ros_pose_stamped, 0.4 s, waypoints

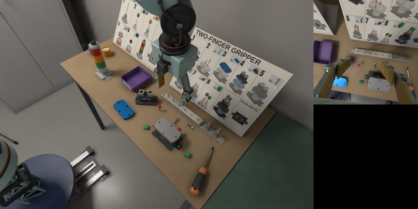R 793 -419 139, 10 5 -99, 1 -100 -5, 117. Base. Camera 428 -722 687, 40 44 -80, 72 -69 -1
pose: {position: {x: 0.7927, y: -0.4191, z: 0.1393}, orientation: {x: -0.998, y: -0.003, z: -0.050, w: 0.026}}
gripper: {position: 0.1172}
base: {forward: 0.0000, left: 0.0000, turn_left: 0.000}

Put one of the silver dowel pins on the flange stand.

pose: {position: {x: 0.8362, y: -0.3954, z: 0.0926}, orientation: {x: -1.000, y: 0.001, z: 0.000, w: 0.001}}
gripper: {position: 0.0557}
base: {forward: -0.0001, left: 0.0000, turn_left: 0.000}
